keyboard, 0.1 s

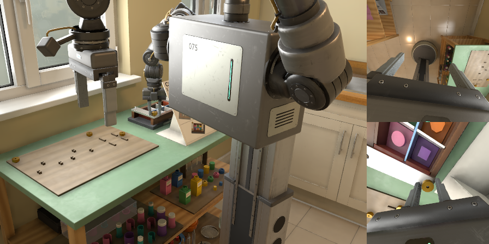R -126 613 1587, 1 100 0, 100 -1 3, 35. L -164 241 633, 0 100 0, -62 0 79, 110. Base. Camera 693, 1 38 92, 100 -2 0

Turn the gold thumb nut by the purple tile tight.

R> r1 q12
